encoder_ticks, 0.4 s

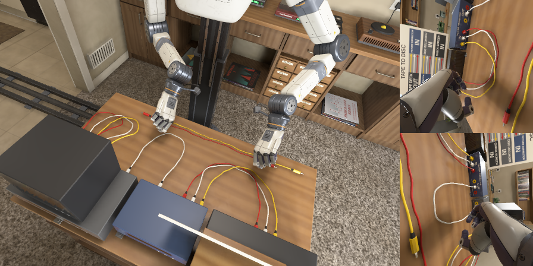R joints -10 4 -39 106 -41 -65 7, 405 -73 870, 24 -50 -83, 89 46 -2, 9, tips 17 30 106, 18 65 108, 6 43 74, -10 40 66, -22 39 60. L joints -17 48 -17 111 2 -40 3, 438 368 886, 29 47 -83, -84 55 1, 10, tips 18 -29 106, 18 -65 108, 6 -43 75, -10 -40 66, -22 -39 60. Torso joints 871. Camera 916 187 1572, -60 -10 -79, -30 95 10
1929,2097,1601,3254,1581,1310,2122,9,17,30,106,18,65,108,6,43,74,-10,40,66,-22,39,60,1856,2597,1857,3312,2068,1595,2081,10,18,-29,106,18,-65,108,6,-43,75,-10,-40,66,-22,-39,60,871

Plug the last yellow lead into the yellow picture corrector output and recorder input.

1907,2074,1520,3193,1434,1176,2370,9,17,29,106,18,64,108,6,43,73,-10,41,65,-21,39,59,1746,2526,1999,3249,1969,1606,2191,9,18,-29,106,17,-65,108,6,-43,75,-10,-40,66,-21,-39,59,870
